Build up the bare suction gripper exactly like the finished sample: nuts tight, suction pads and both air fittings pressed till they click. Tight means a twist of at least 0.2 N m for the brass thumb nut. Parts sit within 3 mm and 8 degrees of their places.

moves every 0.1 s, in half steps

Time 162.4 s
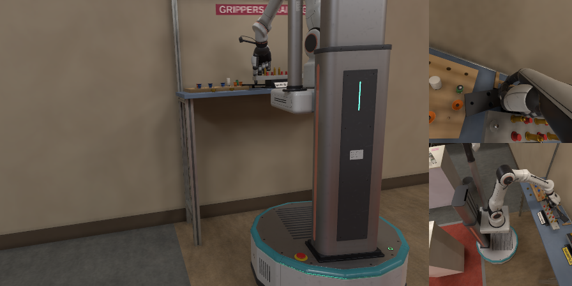C512 R560508710498599486510514599000t536610637i530617677m507553594r486553584l470553578e598387603

Rm500503497
Rm500503497
R501502498m500503498
R502506501
R502506501m500501499
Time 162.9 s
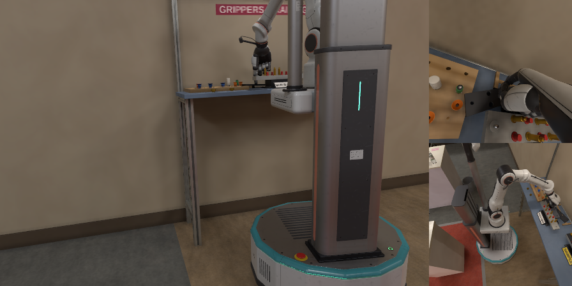C512 R560509710498599486510514599000t536610637i530617677m507557591r486553584l470553578e598388603

R502504501
R500504504
R499502511
R496502516
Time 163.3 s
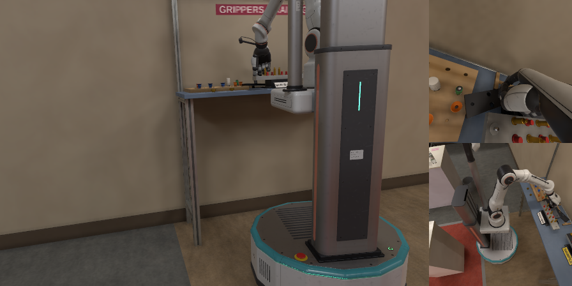C512 R560509711498599487510514599000t536610638i530616677m507557591r486553584l470553578e598388604

R497502519
R495502518
R496504516
R496504516
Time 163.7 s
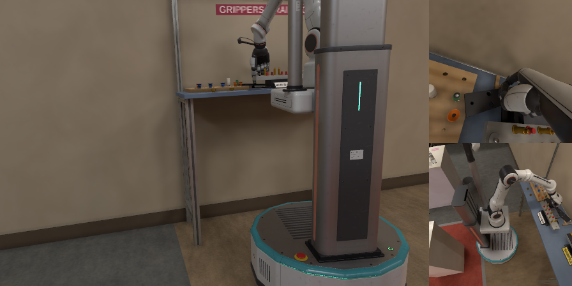C512 R559509715498599486510514599000t536609638i530615677m507557591r486553584l470553578e597389608

R495502518
R494502520
R494504520
R494504520500498500500
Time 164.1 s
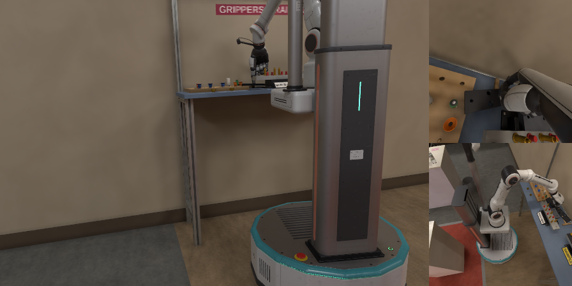C512 R558509719498599487510513599000t536609638i529615677m507557591r486553584l470553578e595391611

R496504516i500488500
R496502516
R496504516
R498504512
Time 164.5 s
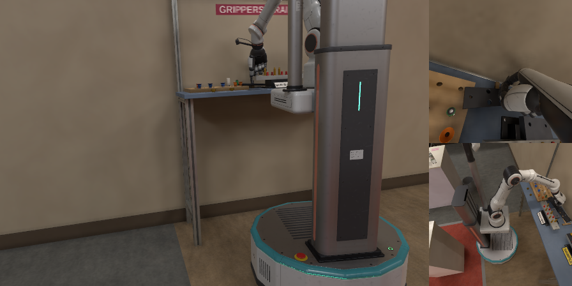C512 R556509723499599487510513599000t536609638i530615677m507557591r486553584l470553578e594392614

hold
hold
R503500499
R503486499
